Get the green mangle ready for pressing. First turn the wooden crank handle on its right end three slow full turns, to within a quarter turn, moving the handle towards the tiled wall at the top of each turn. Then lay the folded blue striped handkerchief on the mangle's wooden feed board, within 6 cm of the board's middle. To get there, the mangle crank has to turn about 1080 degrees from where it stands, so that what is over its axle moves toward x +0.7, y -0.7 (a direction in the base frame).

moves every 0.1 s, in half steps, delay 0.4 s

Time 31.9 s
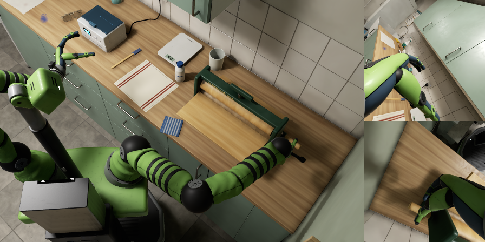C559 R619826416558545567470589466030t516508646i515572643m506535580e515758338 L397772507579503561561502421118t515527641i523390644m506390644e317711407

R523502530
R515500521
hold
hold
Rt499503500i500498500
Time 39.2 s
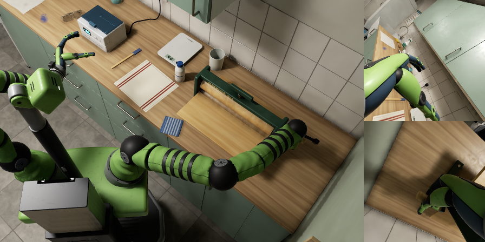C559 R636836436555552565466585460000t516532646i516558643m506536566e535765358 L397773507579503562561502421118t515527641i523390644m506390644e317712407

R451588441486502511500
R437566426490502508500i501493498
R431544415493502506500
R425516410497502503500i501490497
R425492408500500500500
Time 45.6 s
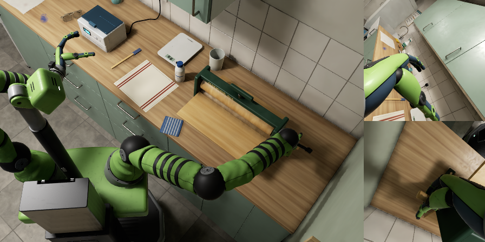C559 R626828424558546567470589465022t516516647i515575643m506532574e523757347 L397772507579503561561502421118t515527641i523390644m506390644e316712407

Rt498499499m500503511
hold
hold
Rt498498500m500503502
R495498497 L504502501502502502500
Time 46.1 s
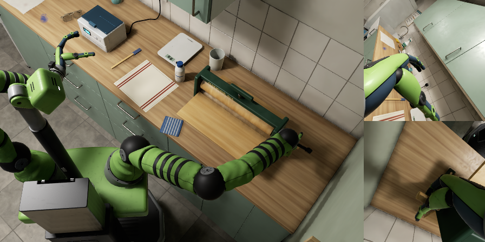C559 R626828424558546567470589465020t517515647i515568644m506533584e523757347 L397772507579503561561502421118t515527641i523390644m506390644e316712407

R484496485m500502500 L521510504509508506500
R473494469m499500500 L544520507519514514500
R462490457m500498498 L572532511530524524500
R452482447m500498496 L591544513540530532500
R444472438i501497500 L605552512545536537500
R435466428 L610560507550538541500
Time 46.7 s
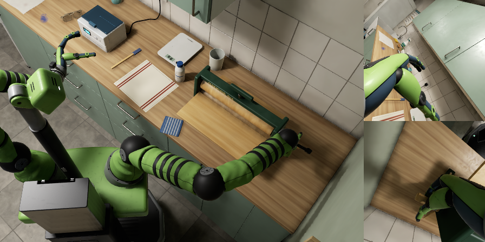C559 R625828424558546567470589465022t515515647i515568644m507537588e522757347 L399773507580503560560505420118t515527641i523390644m506390644e317712408

R427464415m500499497e410476442 L608566497552540542500
R416468405i499500500 L601576484552542542500
R409474401 L594588470552542542500
R403484402m500499497 L585598455552542540500e593552582
R396496408i500501500 L575608439552540540500
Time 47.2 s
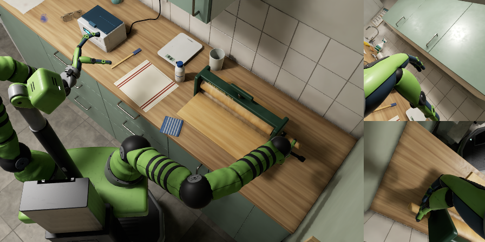C559 R616824413559546567470589465021t515515647i516566644m506535586e512754339 L418782508589508544538538416118t515527641i523390644m506390644e332714426

R394506414 L565614429550540541500
R393516423m500499497 L555620425550540541500
R402518433 L548626426550538541500e590558548
R419516448 L542632430550538541500e595562543
R441512464m501499497 L540636436548538541500e598566536
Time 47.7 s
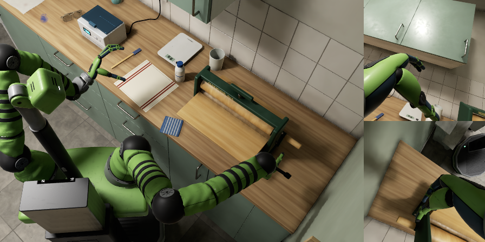C559 R598820395559546567470589466021t515515647i515567644m506534585e492751327 L436800500594522524501571430118t515527641i523390644m506390644e349724444

L535640445547538539500e599570532
R482502492 L531644453545538539500e598574526
Rm500500497 L526648460545538539500e598578520
L523646464545536539500e595576512
L522638467542534536500e589574505
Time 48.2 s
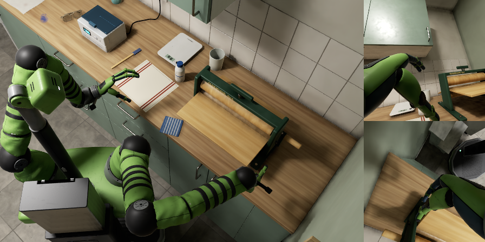C559 R582824383559546567470589466021t516515647i515567644m506533584e472753318 L445826486590542511465585461118t515527641i523390644m506390644e367735453

L518622472537530531500e578566500
L514596479530524524500e562552495
L509568486520516518500
hold
L499518496505504505500
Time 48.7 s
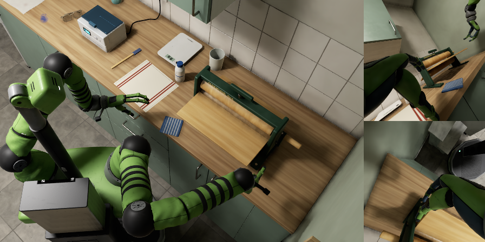C559 R581824383558546567470589465021t516515647i515567644m506533583e470754318 L450855478579561506439580498118t515527641i523390644m506390644e385749457

hold
hold
hold
hold
hold
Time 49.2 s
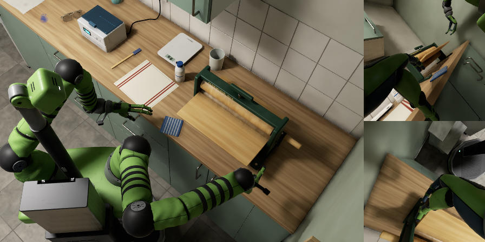C559 R581824383558546567470589465021t516515647i515567644m506533583e470754318 L451866476574567507432573512118t515527641i523390644m506390644e394757457

hold
L498498498
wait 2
L498498500t503499501i500498500
Lt527481505i501486496m500492500
Lt563444496i502475490m499477498
Lt571406473i503461478m499456491
Lt537385449i503464475m498453483
Lt492403449m499466482
Li501488489m499486488
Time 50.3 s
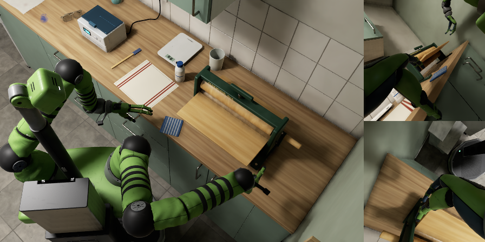C559 R581824383558546567470589465021t516515647i515567644m506533583e470754318 L451866475574567507432573513118t531518644i524382642m506385644e394757457

Lt482480490i500497497m500494494
Lt493496499i498516511m500506504
Lt500501502i496549520m500535517
Lt502504503i496566509m500566514
Lt503505503i497558495m500569500
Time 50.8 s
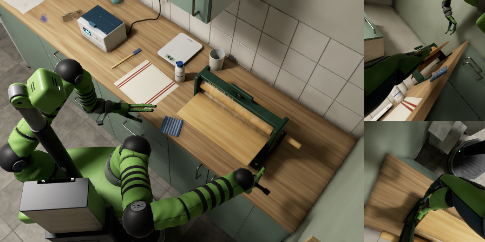C559 R581824383558546567470589465021t516515647i515567644m506533583e470754318 L451866475574567507432573513033t571383587i527339614m504332624e394757457

Li499532491m500545492
Lm500519494
Li500505498m500508496
Li500503498
L504500501
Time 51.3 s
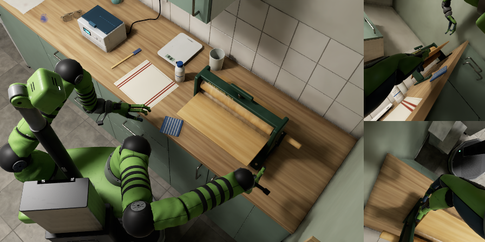C559 R581824383558546567470589465021t516515647i515567644m506533583e470754318 L451866475574567507432573513000t572387591i522412625m504403636e394757457

L522504506500498500500m500501499
L543510509500496500500
L569518516500492500500e530520489
L586524518500490500500e540528485
L597526522500490500500e544534484
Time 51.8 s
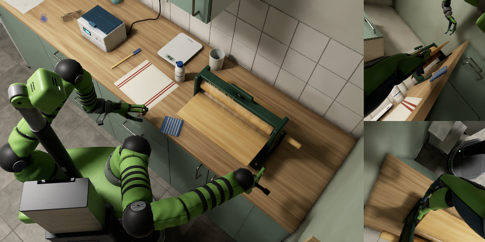C559 R581824383558546567470589465021t516515647i515567644m506533583e470754318 L451866476574567507432573513000t573388591i522420622m504416630e394757457

L601526521500490500500e542536485
L601526523500490500500e540538487
L601524521500490500500e540540487
L599524522502490500500e538540488
L588524520502490500500e534540489
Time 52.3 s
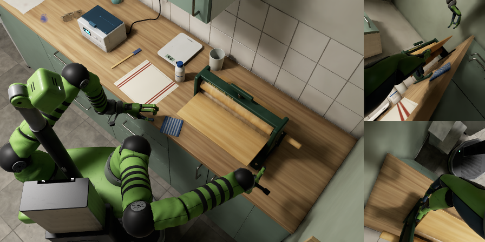C559 R581824383558546567470589465021t516515647i515567644m506533583e470754318 L465870479573568510432572509000t573388591i522420622m504416629e399761455

L568526514e529540492
L545528511
L524532505
L510530500
L498526492
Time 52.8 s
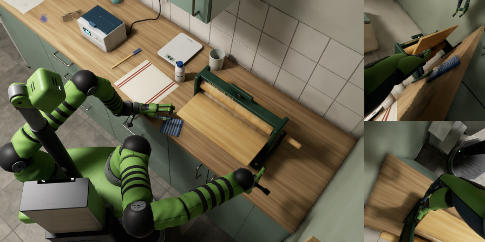C559 R581824383558546567470589465021t516515647i515567644m506533583e470753318 L484876483572568514431572505000t573388591i522420622m504416629e406768453

L492518483
L487508476
L483506467
L479506461
L480500465i500502500m501502500
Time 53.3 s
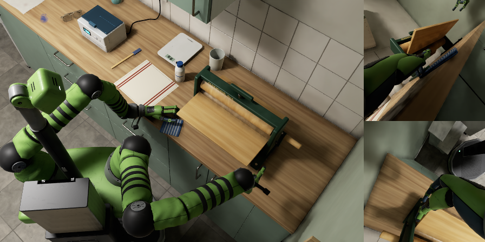C559 R581824383558546567470589465021t516515647i515567644m506533583e470754318 L489881483572568516431572505000t573388591i522420622m504416629e409774453

L487486478i500503500
L492470490500500500500m501503500e497470486
L492458493498500498500e493464487
L483454485497502495500m499500500
L466458464494506491500i500499500
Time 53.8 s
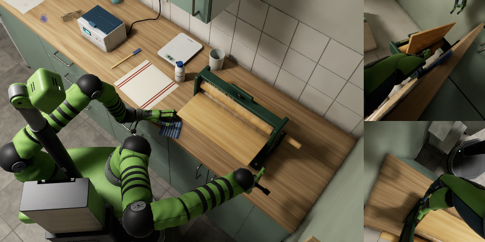C559 R581824383558546567470589466021t516515647i515567644m506533583e470754318 L486881478572567516432573504000t573388591i522419622m505415630e409774452

L447464444491510486500m500499500
R498498500 L434468428488514482500
L426470422485516479500
L426472420485516479500e480500521
L431474427486514481500e485504517
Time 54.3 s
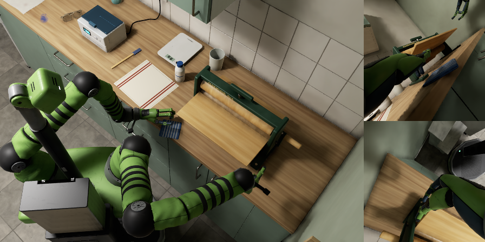C559 R581824383558546567470589466021t516515647i515567644m506533583e470753318 L482874473575565513434575504000t573388591i522421622m504417630e407767451

L444478440488512484500e490504512
L460484457491508488500e494506509
L476490474
hold
hold
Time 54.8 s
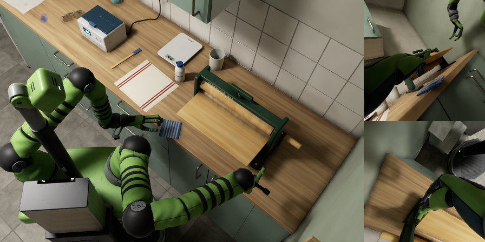C559 R581824383558546567470589466021t516515647i515567644m506533583e470754318 L469868458583556500444583502000t573388591i522420622m505417630e403766454

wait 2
L498500500t502501501i500499501
Lt514520513i499494508m499510497
Lt513560536i496484517m499527487
Lt484599550i495480518m501543467
Lt436612540i494477513m502537461
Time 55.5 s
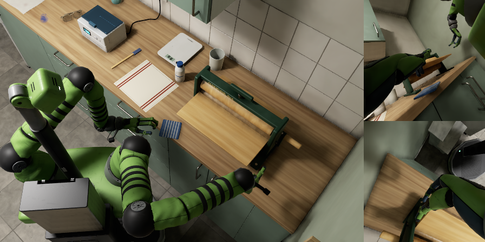C559 R581824383558546567470589465021t516515647i515567644m506533583e470754318 L467867455585553497447585502000t573388591i522420622m505417630e403766455

Lt437583517
Lt459545499m501506486
Lt485520494m500502492
Lt490508497m500502494
hold
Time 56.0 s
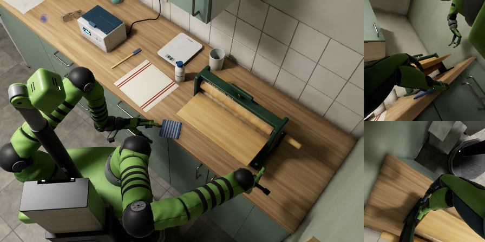C559 R581824383558546567470589465021t516515647i515567644m506533583e470754318 L467867455585553497447585502067t535509646i516391644m506463590e403766455

hold
L508502500t498494502i500502500
Rt499500499 L518506500t499487503i500508500
L529510500t499486504i500512500
L533512501t500488501i500511500
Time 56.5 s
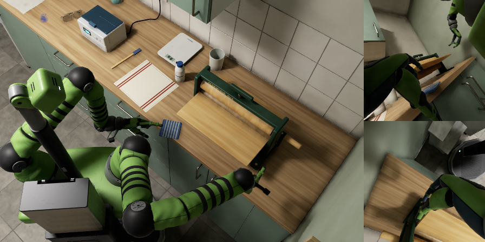C559 R581824383558546567470589466021t516515647i515567644m506533583e470754318 L467867455585553497447585502085t516528641i515390644m506466581e403766455

L535514501t500492500i500511500
L535514499t500494499i500511500
Rt499498499 L535512499t500495500i500511500
Rm500500499 L531510500t500494501i500510500
L521508502t500498498i500505500
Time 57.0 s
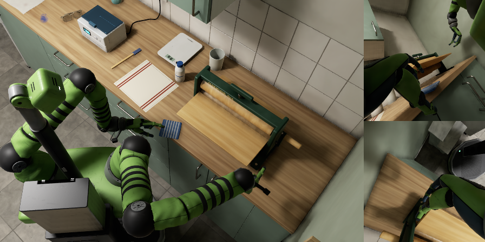C559 R581824383558546567470589466019t516517647i515567644m506534583e470754318 L472869455585553497447585502061t515511644i515404644m506466581e404768455

Lt500493499i500503500
Lt500503499i500503500
Lt500496501i500510499m500500497
Lt500497500i500504500m501500500
Lt500492501i500507500
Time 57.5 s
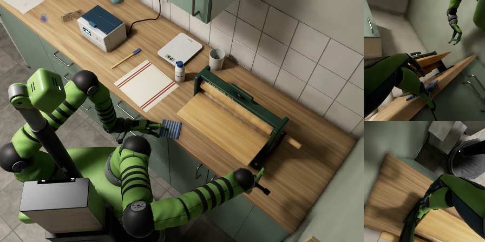C559 R581824383558546567470589465018t516517647i515567644m506534583e470754318 L477871455585553497447585502050t515506644i515416644m506466581e406771454

Lt500491501i500509500m500500502
Lt500488502i500512500
Lt500488501i500505500
Lt500488501i500505500m500501500
Lt499493500i500501500
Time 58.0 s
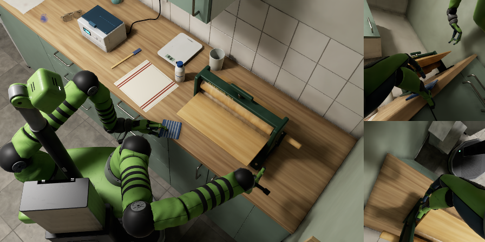C559 R581824383558546567470589466018t516517647i515567644m506534583e470754318 L477871455585553497447585502038t515500645i515427644m507466580e406771454

Lt499498500i500506499m500501498
Lt499498500i500501500m500501500
Lt499499500
Lt499495501i500502500m500501499
Lt499498500i500499500m500501500
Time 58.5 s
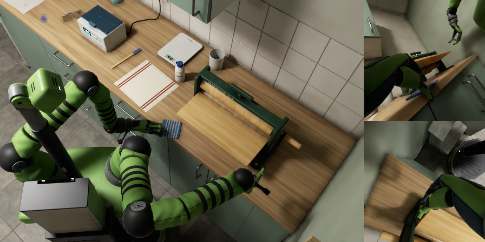C559 R581824383558546567470589466018t516517647i515567644m506534583e470754318 L477871455585553497447585502022t516487646i515435644m506465581e406771454

Lt499495500i500499500
Li500499500
Lt499499500i500503499
Lt499498500i500504499m501501497
Lt499499500i499500500m501502500
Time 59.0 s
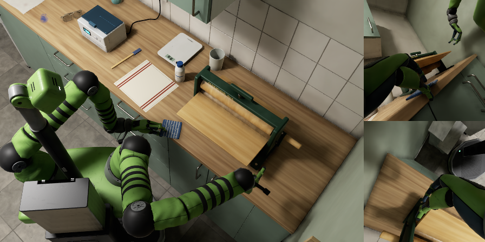C559 R581824383558546567470589466018t516517647i515567644m506534583e470754318 L477871455585553497447585502020t516486647i515437644m506465580e406771454

Lt499495500i500501500m500501498
Lt499498500i500500501m500501501
Lt498495500i500504501m500501501
Lt499495500
Li500505500
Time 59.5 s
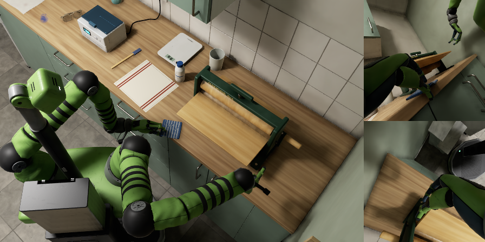C559 R581824383558546567470589466018t516517647i515567644m506534583e470754318 L477871455585553497447585502018t517485647i515438643m507465580e406771454

Lt499495500i500506500
Lt498495500i500506500
Li500506500
Lt498495500i500506500
Li500506500
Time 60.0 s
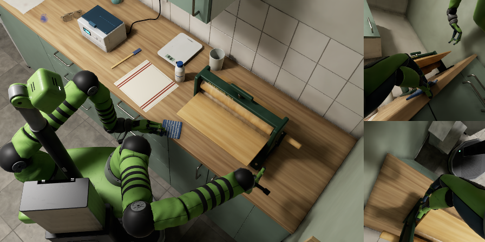C559 R581824383558546567470589466018t516517647i515567644m506534583e470754318 L477871455585553497447585502012t517481647i515442644m506465580e406771454

Lt499500500i500502499
Lt499494500i501507496m500502499
Lt500486500i502513493m500501496
Lt500479500i502517492m500500496
Lt500481499m500500496
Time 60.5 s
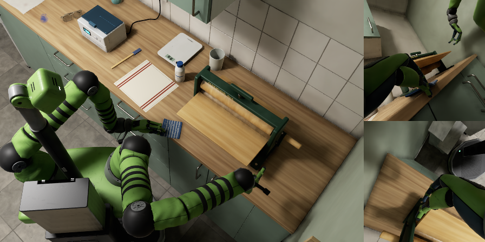C559 R581824383558546567470589466018t516517647i515567644m506534583e470754318 L477871455585553497447585502006t516478647i515449645m506465580e406771454

L498500500i503518492m501500496
Lt499487499i503518492
Lt499489499m500500496
Lm500500496
hold
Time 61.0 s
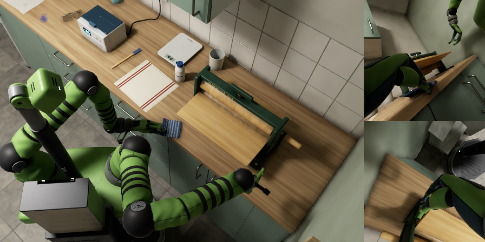C559 R581824383558546567470589466018t516517647i515567644m506534583e470754318 L477870454585552497448585502000t516471647i514450644m506464578e406771454

hold
L500486500500502502500m500500496e502484489
L502468498501506504500e496466482
L507448494501508504500i503520491e491446475
L512434491501510504500t499487499i503521491m501500496e485436470
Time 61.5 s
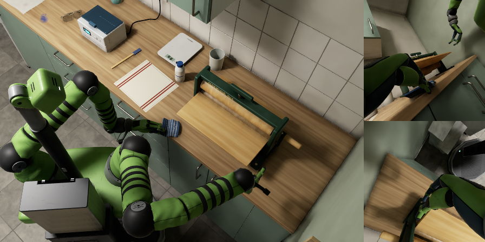C559 R581824383558546567470589466018t516517647i515567644m506534583e470754318 L478870455585552497448585502000t516469647i515450644m506463576e406771454

L521422485501512504500e482428465
L530416479501514504500e483426457
L543408470501518504500e483422450
L554402464501518506500t499485499i504519491m500500496e484424444
L561396462501520506500e482424443
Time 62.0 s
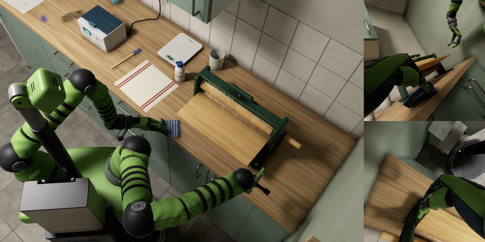C559 R581824383558546567470589465018t516517647i515567644m506534583e470754318 L479863454584554494446584504000t516470647i514453644m507463573e405765451

L563394462501520506500e480430443
L562390466501520506500e474436446
L560386473501520504500e473440451
L553380480501520504500t502485499i493518490m500500497e470444455
L549380490501520504500
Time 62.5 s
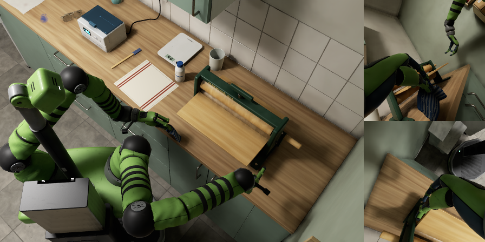C559 R581824383558546567470589466018t516517647i515567644m506534583e470753318 L489844446580557484444582512000t516470647i525454645m506463571e401747440

L542382497501520506500t504485499
L537392502501518506500
L529410504501514504500t505484499i492518489m501500497
L521432504500510502500
L511458502t506484499
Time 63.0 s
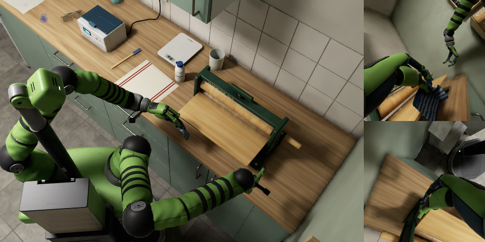C559 R581824383558546567470589466018t516517647i515567644m506534583e470754318 L499824442576560474444580520000t515470647i527456644m506463571e396738433

L504478501i501517491
Li503515492m500501497
hold
Lt500483498
hold
